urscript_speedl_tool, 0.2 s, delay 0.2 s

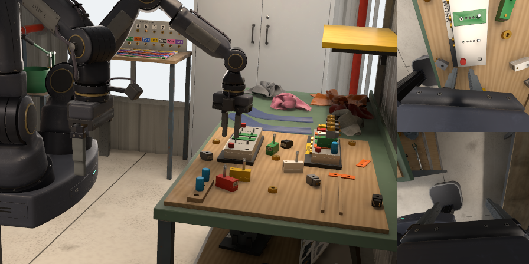R -192 358 1050, 0 100 0, -22 0 -98, 110. L 116 459 1637, 0 100 0, 92 0 -39, 26. Base. Camera 562, 1 27 96, 100 -4 0

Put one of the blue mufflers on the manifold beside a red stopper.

speedl(in_tool([0.000, 0.000, 0.000, 0.00, 0.00, 0.00]), a=5) # right
rq_move(0) # right
speedl(in_tool([-0.283, 0.018, 0.007, -0.01, 0.02, -0.03]), a=5) # left
rq_move(175) # left
set_base([0.000, 0.000, 0.00])
